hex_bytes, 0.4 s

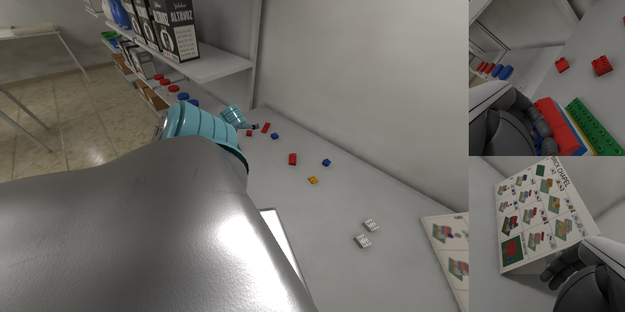R 449 347 -289, 0 100 0, 88 0 48, 51, tips 15 14 124, 21 80 125, 4 79 125. L -18 494 531, 0 100 0, 26 0 -97, 0, tips 17 -37 107, 19 -56 108, 6 -43 74. Base. Head 78 49. Camera 584, 0 75 66, 100 0 0

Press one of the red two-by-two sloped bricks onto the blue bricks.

80080080080080080077A8008008008008008008008008007E879A80E800800800FFF800800800800800800800800800800800800800800
